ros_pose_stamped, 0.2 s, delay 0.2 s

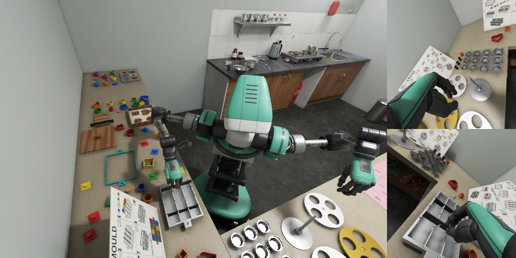R 478 -243 87, 5 4 -100, 78 62 7, 0, tips 14 41 124, 23 53 126, 7 54 126, -10 43 56, -22 42 51. L 375 412 281, -1 -1 -100, -100 0 1, 11, tips 15 -34 124, 24 -60 126, 6 -60 126, -10 -40 66, -21 -39 60. Base. Camera 934 -61 854, -74 -20 -64, -32 95 7
right_pose: {position: {x: 0.4782, y: -0.2429, z: 0.0871}, orientation: {x: 0.432, y: 0.901, z: 0.031, w: 0.013}}
right_gripper: {position: 0.0000}
right_thumb: {thumb_x: 0.0145, thumb_y: 0.0406, thumb_z: 0.1244}
right_index: {index_x: 0.0234, index_y: 0.0533, index_z: 0.1256}
right_middle: {middle_x: 0.0065, middle_y: 0.0537, middle_z: 0.1259}
right_ring: {ring_x: -0.0099, ring_y: 0.0428, ring_z: 0.0558}
right_little: {little_x: -0.0219, little_y: 0.0420, little_z: 0.0511}
left_pose: {position: {x: 0.3752, y: 0.4123, z: 0.2813}, orientation: {x: 0.708, y: -0.706, z: 0.001, w: 0.006}}
left_gripper: {position: 0.0112}
left_thumb: {thumb_x: 0.0150, thumb_y: -0.0341, thumb_z: 0.1242}
left_index: {index_x: 0.0242, index_y: -0.0603, index_z: 0.1258}
left_middle: {middle_x: 0.0064, middle_y: -0.0602, middle_z: 0.1257}
left_ring: {ring_x: -0.0100, ring_y: -0.0400, ring_z: 0.0661}
left_little: {little_x: -0.0211, little_y: -0.0389, little_z: 0.0598}
base: {forward: 0.0000, left: 0.0000, turn_left: 0.000}

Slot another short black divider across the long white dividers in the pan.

right_pose: {position: {x: 0.4787, y: -0.2416, z: 0.0870}, orientation: {x: 0.432, y: 0.901, z: 0.031, w: 0.013}}
right_gripper: {position: 0.0004}
right_thumb: {thumb_x: 0.0158, thumb_y: 0.0577, thumb_z: 0.1182}
right_index: {index_x: 0.0211, index_y: 0.0435, index_z: 0.1216}
right_middle: {middle_x: 0.0058, middle_y: 0.0456, middle_z: 0.1223}
right_ring: {ring_x: -0.0100, ring_y: 0.0430, ring_z: 0.0556}
right_little: {little_x: -0.0215, little_y: 0.0420, little_z: 0.0512}
left_pose: {position: {x: 0.3760, y: 0.4139, z: 0.2801}, orientation: {x: 0.708, y: -0.706, z: 0.001, w: 0.007}}
left_thumb: {thumb_x: 0.0150, thumb_y: -0.0342, thumb_z: 0.1242}
left_index: {index_x: 0.0242, index_y: -0.0610, index_z: 0.1258}
left_middle: {middle_x: 0.0064, middle_y: -0.0605, middle_z: 0.1257}
left_little: {little_x: -0.0208, little_y: -0.0389, little_z: 0.0599}
base: {forward: 0.0002, left: 0.0003, turn_left: 0.000}
